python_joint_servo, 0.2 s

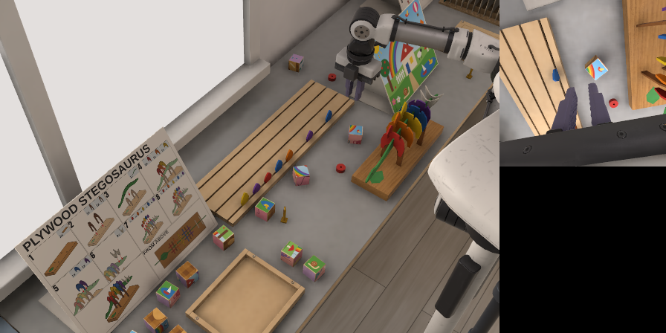R joints 70 106 -84 103 108 -92 110, 705 -132 153, -1 0 -100, -96 -26 1, 18. Torso joints 529. Base. Camera -103 800 1232, 53 -38 -75, -59 -81 -1
arm.servo_j([1.216, 1.859, -1.469, 1.805, 1.883, -1.604, 1.913])
arm.gripper.move(0.018)
torso.move(0.529)
base.move(0.000, 0.000, 0.000)

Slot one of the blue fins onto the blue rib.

arm.servo_j([1.094, 1.796, -1.550, 1.700, 1.800, -1.560, 1.911])
